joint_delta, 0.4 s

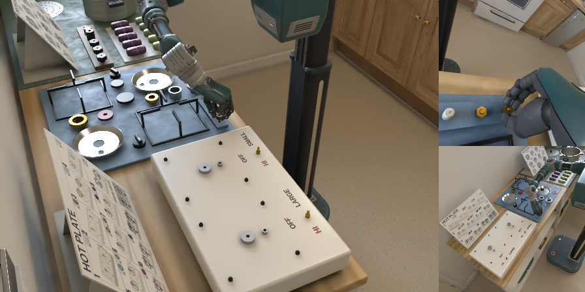R joints 79 13 -97 99 113 -66 -70, 329 137 909, -1 0 -100, -84 54 1, 9, tips 16 35 123, 24 59 125, 6 58 125, -10 40 60, -21 40 54. Torso joints 715. Base. Camera 814 1190 1767, -32 -69 -65, -90 43 -2

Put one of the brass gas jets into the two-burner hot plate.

R557584543521557452503491t500506498i500498499m500496499r500501498l500501498 B500500500
